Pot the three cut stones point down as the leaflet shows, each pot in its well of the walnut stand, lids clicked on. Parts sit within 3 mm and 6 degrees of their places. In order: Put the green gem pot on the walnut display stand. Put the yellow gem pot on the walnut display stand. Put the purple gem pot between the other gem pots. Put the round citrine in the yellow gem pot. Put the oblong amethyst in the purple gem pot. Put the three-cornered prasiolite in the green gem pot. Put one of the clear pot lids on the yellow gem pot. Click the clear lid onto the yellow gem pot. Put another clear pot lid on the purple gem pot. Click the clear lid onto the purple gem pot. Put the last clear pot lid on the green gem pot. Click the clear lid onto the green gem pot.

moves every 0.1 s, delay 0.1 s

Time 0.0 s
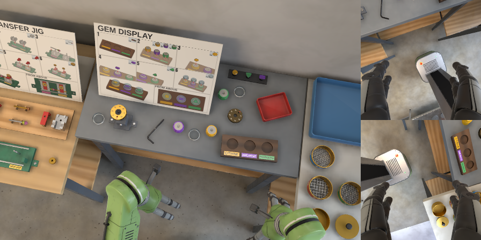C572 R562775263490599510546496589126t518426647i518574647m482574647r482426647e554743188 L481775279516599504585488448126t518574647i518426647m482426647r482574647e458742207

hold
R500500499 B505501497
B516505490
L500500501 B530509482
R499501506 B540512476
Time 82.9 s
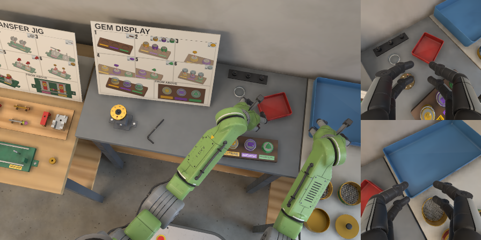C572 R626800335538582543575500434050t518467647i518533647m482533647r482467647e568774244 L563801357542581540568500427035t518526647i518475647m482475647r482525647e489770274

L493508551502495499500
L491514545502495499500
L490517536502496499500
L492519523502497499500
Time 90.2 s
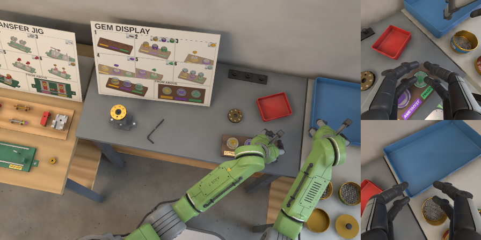C572 R626800335538582543575500434050t518467647i518533647m482533647r482467647e568774244 L581809330548579539562500422009t518513646i518488646m482485646r482514646e490776261

L493475498t500504500i500495500m500498501r500503501
L486459495t500509501i500490501m500491501r500510501
L475456491t500514500i500485500m500485500r500515500
L466460488t500515500i500484500m500484499r500516499
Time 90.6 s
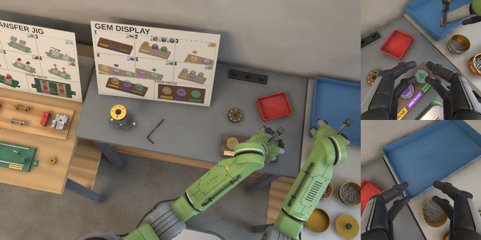C572 R627800335538582543575500434050t518467647i518533647m482533647r482467647e568774244 L577799328548579538562500422023t518520647i518481646m482481647r482520647e489774260

L462465488m500489499r500511499
L463475488r500506500
L466485488
L472492490
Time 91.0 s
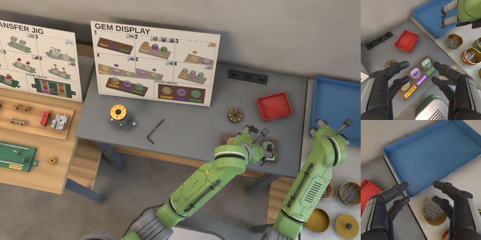C572 R626800335538582543575500434050t518467647i518533647m482533647r482467647e568774244 L562786323548579538562500422049t518533646i518467646m482468646r482532646e481772256

L479496493
L488498495
hold
hold
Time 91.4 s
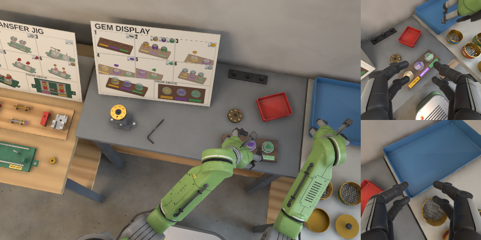C572 R626800335538582543575500434050t518467647i518533647m482533647r482467647e568774244 L555785321548579538562500422049t518533646i518467646m482467646r482533647e475773252

hold
hold
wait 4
L499500500
hold
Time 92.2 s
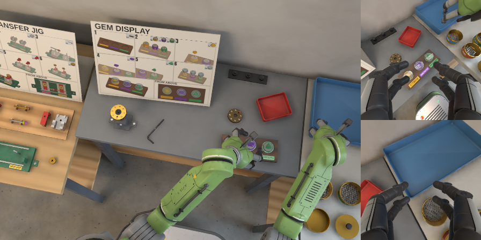C572 R626800335538582543575500434050t518467647i518533647m482533647r482467647e568774244 L555785321548579538562500422049t518533646i518467646m482467646r482533647e475773252

hold
hold
hold
hold
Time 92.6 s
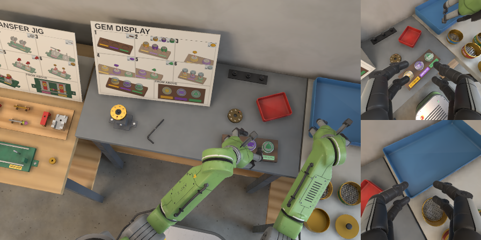C572 R626800335538582543575500434050t518467647i518533647m482533647r482467647e568774244 L555785321548579538562500422049t518533646i518467646m482467646r482533647e475773252

hold
hold
hold
hold
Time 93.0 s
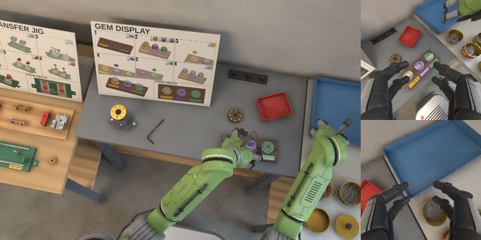C572 R626800335538582543575500434050t518467647i518533647m482533647r482467647e568774244 L555785321548579538562500422049t518533646i518467646m482467646r482533647e475773252

done
